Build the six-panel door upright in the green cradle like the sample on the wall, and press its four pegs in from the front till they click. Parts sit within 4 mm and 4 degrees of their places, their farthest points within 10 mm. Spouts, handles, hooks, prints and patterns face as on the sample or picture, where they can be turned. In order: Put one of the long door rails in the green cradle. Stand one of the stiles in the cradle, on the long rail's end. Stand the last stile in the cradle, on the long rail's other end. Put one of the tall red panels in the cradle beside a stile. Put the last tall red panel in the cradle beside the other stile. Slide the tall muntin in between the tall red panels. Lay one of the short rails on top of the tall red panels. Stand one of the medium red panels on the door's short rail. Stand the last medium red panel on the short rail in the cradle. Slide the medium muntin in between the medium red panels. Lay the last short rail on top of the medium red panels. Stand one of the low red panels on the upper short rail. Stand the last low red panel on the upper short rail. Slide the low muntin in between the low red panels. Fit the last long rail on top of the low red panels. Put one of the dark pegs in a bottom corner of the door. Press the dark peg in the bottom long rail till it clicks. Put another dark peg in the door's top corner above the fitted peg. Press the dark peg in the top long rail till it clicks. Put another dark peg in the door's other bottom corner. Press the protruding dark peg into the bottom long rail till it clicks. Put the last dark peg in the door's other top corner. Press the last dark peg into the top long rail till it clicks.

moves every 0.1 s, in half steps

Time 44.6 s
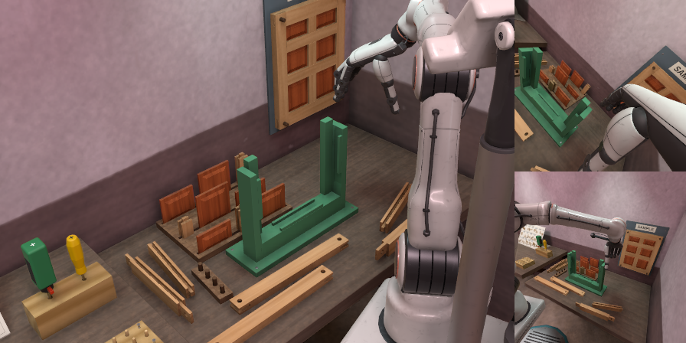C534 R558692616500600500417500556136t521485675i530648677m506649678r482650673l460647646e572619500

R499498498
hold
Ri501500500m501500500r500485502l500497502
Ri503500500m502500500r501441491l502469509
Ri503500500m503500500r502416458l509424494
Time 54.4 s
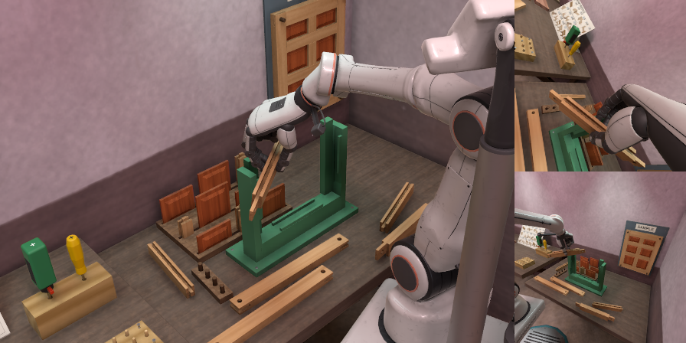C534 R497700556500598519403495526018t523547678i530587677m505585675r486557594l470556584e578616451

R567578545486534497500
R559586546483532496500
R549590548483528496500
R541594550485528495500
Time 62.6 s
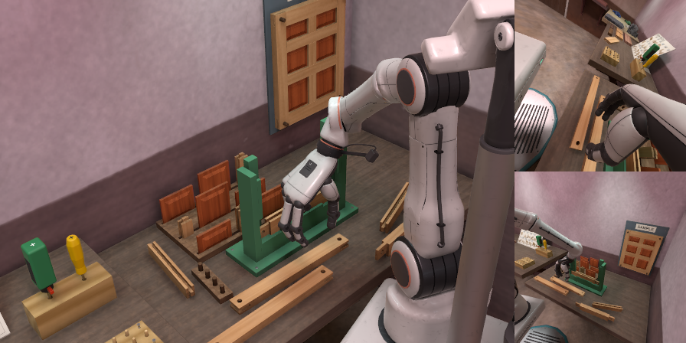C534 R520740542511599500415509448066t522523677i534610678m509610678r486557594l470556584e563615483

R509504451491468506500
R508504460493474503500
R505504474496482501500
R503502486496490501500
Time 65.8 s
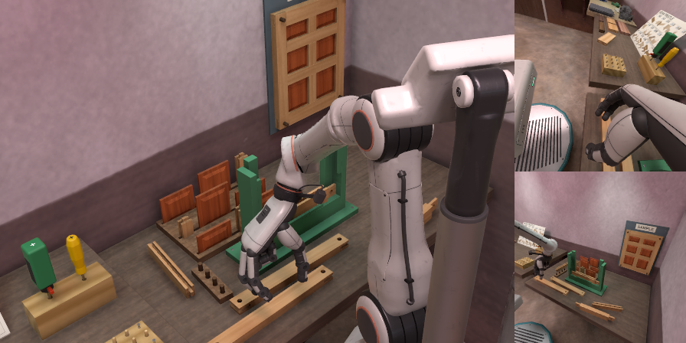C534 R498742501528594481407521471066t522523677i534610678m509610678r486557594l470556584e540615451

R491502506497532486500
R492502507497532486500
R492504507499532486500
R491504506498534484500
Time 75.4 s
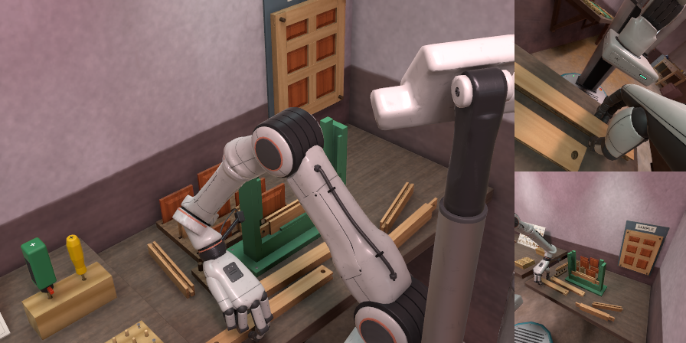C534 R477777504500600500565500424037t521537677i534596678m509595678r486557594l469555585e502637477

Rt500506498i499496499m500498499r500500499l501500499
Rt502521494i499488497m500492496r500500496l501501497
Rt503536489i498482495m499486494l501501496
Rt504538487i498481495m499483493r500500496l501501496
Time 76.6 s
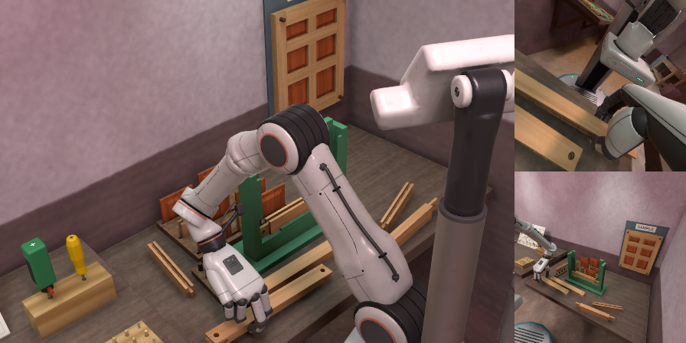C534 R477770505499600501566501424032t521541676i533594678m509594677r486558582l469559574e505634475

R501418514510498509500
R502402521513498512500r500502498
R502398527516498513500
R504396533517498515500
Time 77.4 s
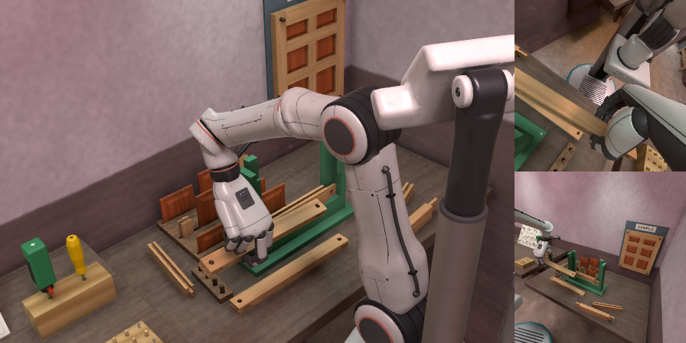C534 R476730519477595522563532429032t522541676i533594678m509594677r486560580l469559572e530617454

R507406545517502515500
R509404546517504515500
R512406542517506517500
R513408540516508519500
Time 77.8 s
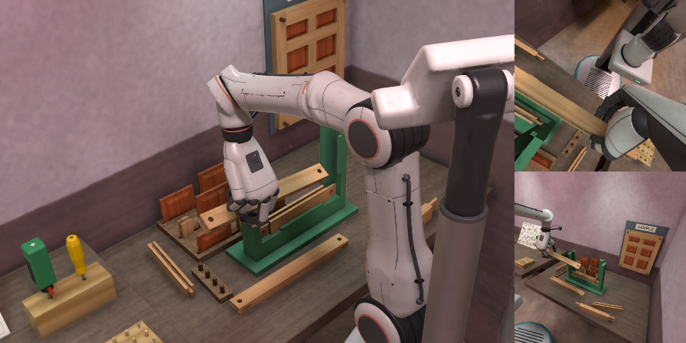C534 R477709529466588533556547432032t522541676i533594678m509594677r486560580l469559572e538615447

R515404539514510520500
R518404540511512523500
R518408540508516527500
R519416538505518530500
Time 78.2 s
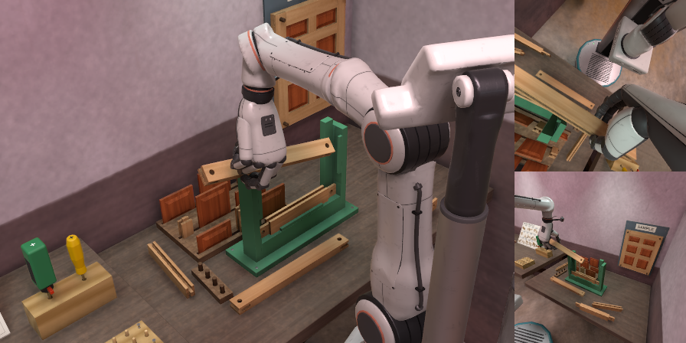C534 R480688539454577543539562432032t522541676i533594678m509594677r486560580l469559572e544614441

R518426534503518531500
R518436529502518532500
R519444527499518530500
R518450525497518531500
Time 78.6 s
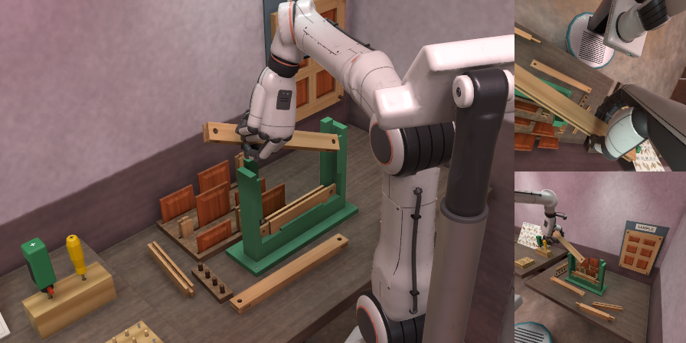C534 R484671547442564551510568427032t523541676i533594678m509594677r486560580l469559572e545614438

R518454523495518532500
R519458521495518532500
R518462519495518530500t502535488i498479494r500501499
R518464519493518531500
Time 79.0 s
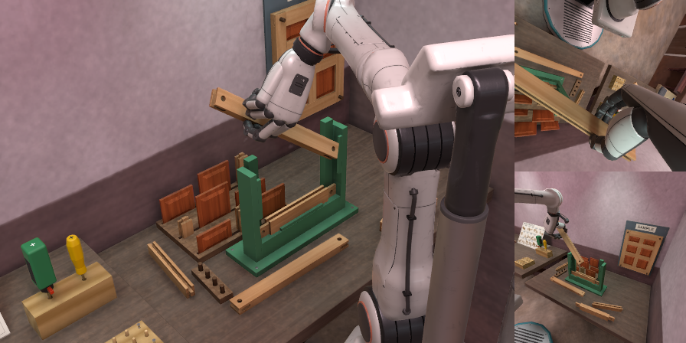C534 R487662552436552557483562424032t523541676i534594678m509594677r486560579l469559572e546614438

R516468519493516531500
R518468519493516531500
R517470517493516531500
R517470517493518531500
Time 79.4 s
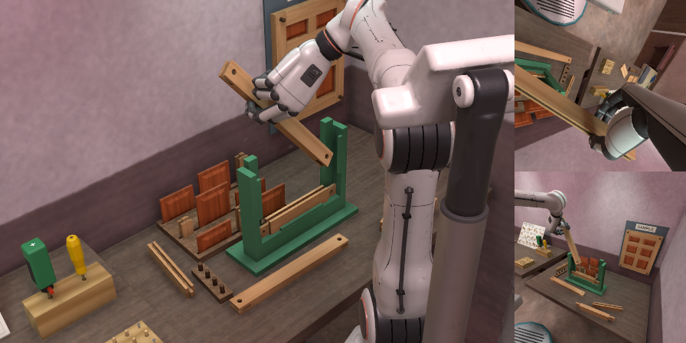C534 R491654557432540562460550423032t522541676i534594678m509594677r486561579l469559572e546614439

R518470519491516531500
R518470519491516531500
R519472521491516531500
R520472518492514533500
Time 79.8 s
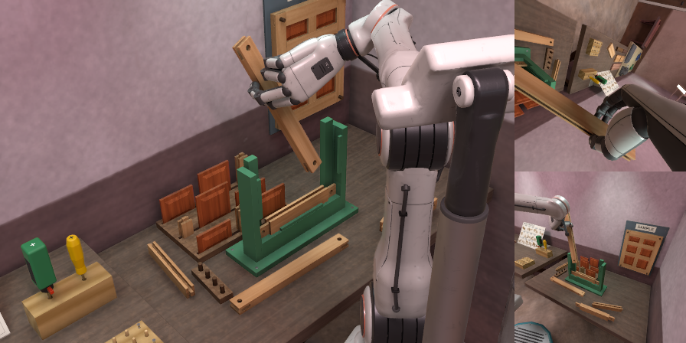C534 R495647562432529567440531426032t522541676i534594678m509594677r486561579l469559572e547614440

R520474518492514533500
R518474519491514531500
R519474521491514531500
R518478519492512529500
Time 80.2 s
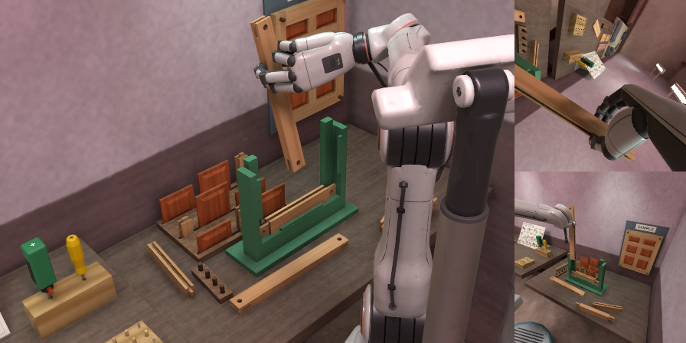C534 R499641567433518572428509431032t522541676i534594678m509594677r486561579l469559572e547614442

R516486513492510524500
R509490507496508517500
R503494503497504510500
R500496500
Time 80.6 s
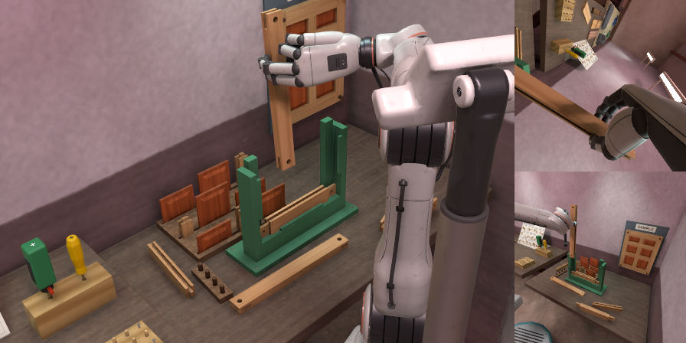C534 R501639569435513575425499434032t522541676i534594678m509594677r486561579l469559572e548614443

hold
hold
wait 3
R497498499
hold
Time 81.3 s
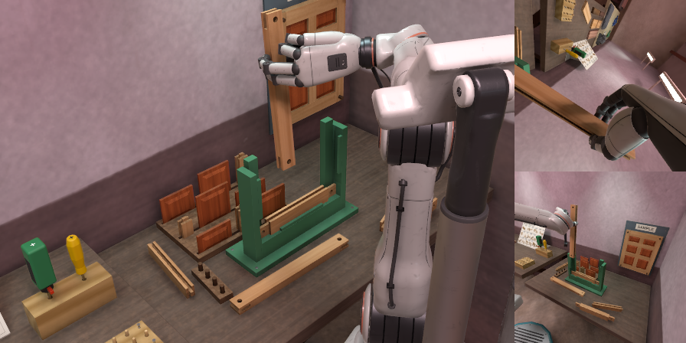C534 R501639569435513575425499434032t522541676i534594678m509594677r486561579l469559572e548614443

R499498498
hold
hold
R494500500504498505500
R486502501508496510500
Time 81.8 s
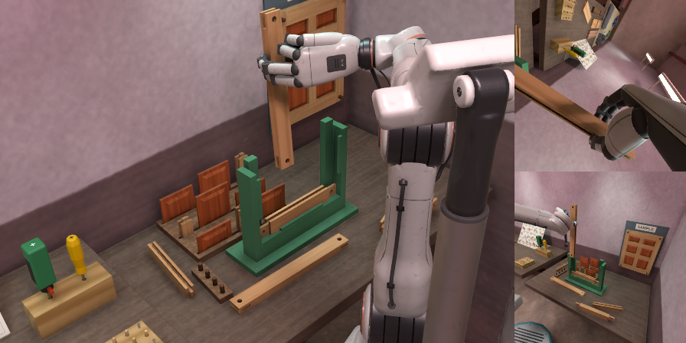C534 R501639569434511575425499434032t522541676i534594678m509594677r486561579l469559572e548614443

R472506505509496512500
R462504506510496509500
R459504505506496504500
R464504501
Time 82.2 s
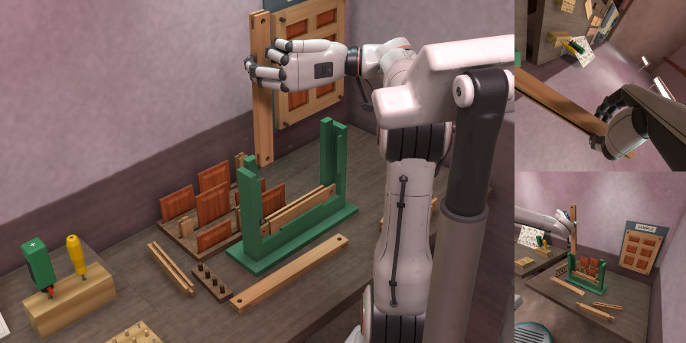C534 R492640571431503573427498431032t522541676i534594678m509594677r486561579l469559572e548614446

R474508495
R484514491
R491520493
R496522495
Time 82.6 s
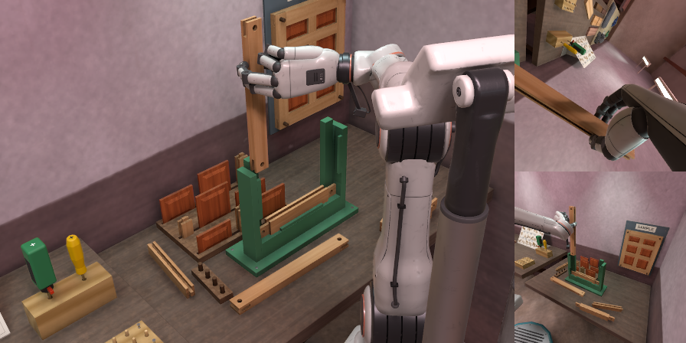C534 R489644569432503573427498432032t522541676i534594678m509594677r486561579l469559572e547614445

R499526496
R499524496
R499522498
R501518497
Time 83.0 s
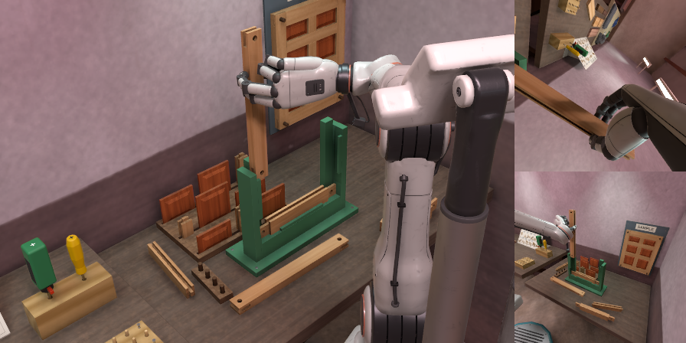C534 R488650569431503573427498432032t522541676i534594678m509594677r486561579l469559572e547614446

R501510497
Rt502535488i496479493
hold
R500498500
R500500500
R499516498
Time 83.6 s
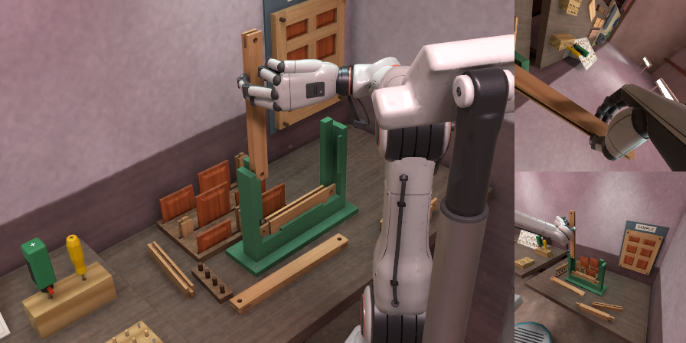C534 R488651569431503573427498431032t521541676i533594678m509594677r486561579l469559572e547614447

R499534498
R499556498
R499570496
R499578496
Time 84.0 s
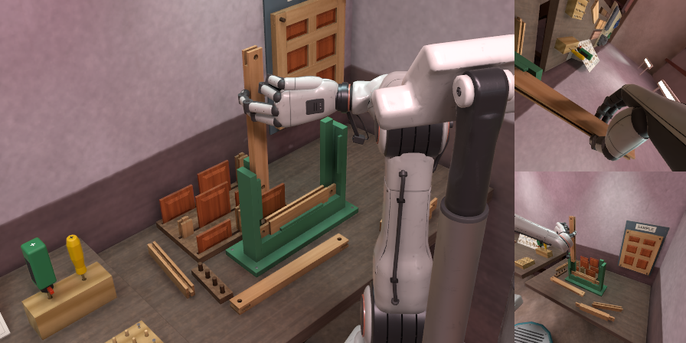C534 R488660569431503573427498432032t521541676i533594678m509594677r486561579l469559572e548615450

R499580496
R499580496
R499574498
R499562498
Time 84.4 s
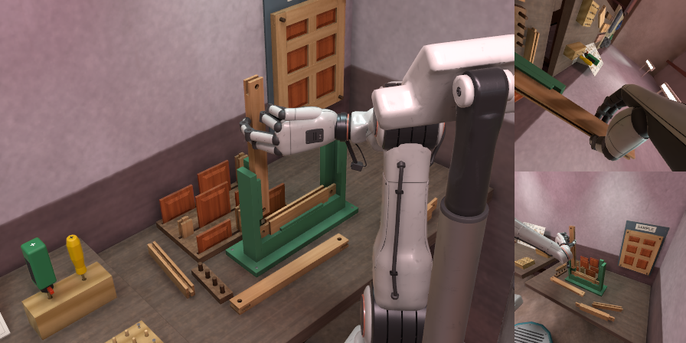C534 R488680568431502573427498431032t520541676i533594678m509594677r486561579l469559572e548616459

R499544498
R499534496499500498500
R499528496
R499524498499500498500
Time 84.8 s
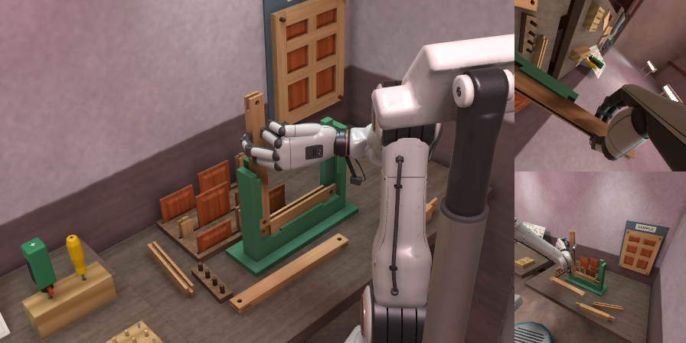C534 R488689568431503573427498431032t520541676i533594678m509594677r486561579l469559572e549618463

R499524498
R499524498499500498500
R499528498
R499530498
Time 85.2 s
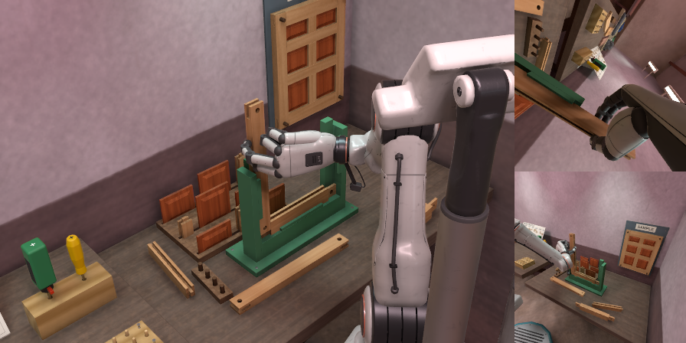C534 R488693568432503573427499432032t519541676i533594678m509594677r486561579l469559572e549619466

R499532498t506534488
R499534498
R499530498499500496500
hold
